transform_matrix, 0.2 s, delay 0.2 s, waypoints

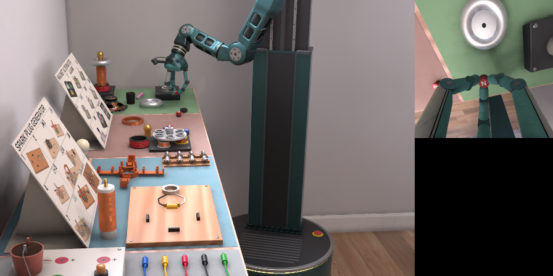R -9 -428 870, -1 -3 -100, -90 44 -1, 15, tips 0 -16 152, 15 8 152, -12 7 151. Base. Camera 2322 260 1470, -92 -22 -31, -23 97 1
matrix: -0.441 -0.897 -0.006 -0.009 -0.897 0.441 -0.028 -0.428 0.028 -0.007 -1.000 0.870; gripper: 0.015; thumb: 0.000 -0.016 0.152; index: 0.015 0.008 0.152; middle: -0.012 0.007 0.151
base: 0.000 0.000 0.000

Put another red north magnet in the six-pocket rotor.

matrix: -0.407 -0.913 0.025 0.105 -0.837 0.362 -0.410 -0.408 0.365 -0.188 -0.912 0.909; gripper: 0.000; thumb: 0.000 -0.005 0.147; index: 0.000 -0.001 0.143; middle: 0.001 -0.001 0.143
